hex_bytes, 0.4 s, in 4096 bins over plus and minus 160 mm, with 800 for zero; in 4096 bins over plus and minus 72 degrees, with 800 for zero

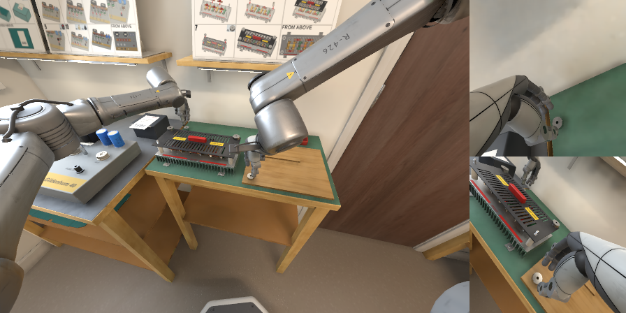R 55 353 355, 0 100 0, -12 0 99, 31, tips 15 27 134, 25 75 135, 7 75 135, -11 44 71. L -243 365 695, 0 100 0, 1 0 -100, 32, tips 15 -27 134, 25 -75 135, 7 -75 135, -11 -43 71. Base. Head -5 41. Camera 420, 0 65 76, 100 0 0

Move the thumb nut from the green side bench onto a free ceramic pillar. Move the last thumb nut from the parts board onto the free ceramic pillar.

801815811800800800B2A8008008008008008008008008008008008007FB7F5811800800800B0E800800800800800800800800800800800800800800800800800
